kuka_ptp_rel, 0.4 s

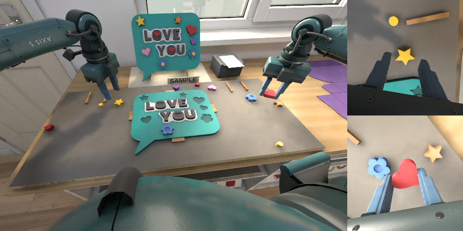R joints 105 85 -100 100 -88 95 -123, 390 -474 67, 0 0 -100, -66 -75 0, 38. L joints 98 17 -96 69 -81 90 -72, 553 80 76, 0 0 -100, 84 -55 0, 43. Torso joints 264. Base. Head -16 48. Camera 105 -22 391, 64 -19 -74, -28 -96 0

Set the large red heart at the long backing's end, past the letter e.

R: PTP_REL {A1 0.67, A2 -13.54, A3 -2.68, A4 1.50, A5 2.90, A6 -3.45, A7 13.86}
R: GRIP(28.7)
L: PTP_REL {A1 0.04, A2 -0.02, A3 0.02, A4 -0.03, A5 0.03, A6 0.05, A7 -0.01}
